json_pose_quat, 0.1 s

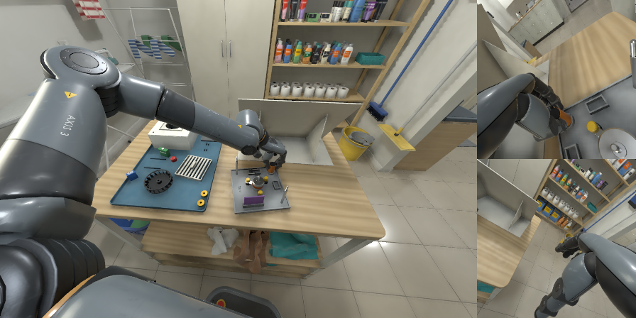R 380 -419 372, 1 0 -100, 100 0 1, 96, tips 17 -13 122, 29 106 123, 6 107 125, -18 107 121. L 570 -3 52, 1 -1 -100, -48 88 -1, 16, tips 17 -30 123, 25 -61 125, 6 -62 125, -14 -43 56. Base. Head 15 45. Camera 128 20 513, 68 18 -71, 25 -97 0
{"right": {"position": [0.380, -0.419, 0.372], "rotation": [0.003, 0.705, 0.709, 0.003], "gripper": 0.096, "thumb": [0.017, -0.013, 0.122], "index": [0.029, 0.106, 0.123], "middle": [0.006, 0.107, 0.125], "ring": [-0.018, 0.107, 0.121]}, "left": {"position": [0.570, -0.003, 0.052], "rotation": [0.005, -0.249, 0.969, -0.005], "gripper": 0.016, "thumb": [0.017, -0.030, 0.123], "index": [0.025, -0.061, 0.125], "middle": [0.006, -0.062, 0.125], "ring": [-0.014, -0.043, 0.056]}, "base": [0.000, 0.000, 0.000], "head": [0.254, 0.790]}

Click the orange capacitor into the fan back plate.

{"right": {"index": [0.029, 0.106, 0.124]}, "left": {"position": [0.571, -0.003, 0.050], "gripper": 0.001, "thumb": [0.022, -0.060, 0.111], "index": [0.024, -0.046, 0.119], "middle": [0.006, -0.047, 0.118], "ring": [-0.013, -0.043, 0.056]}}
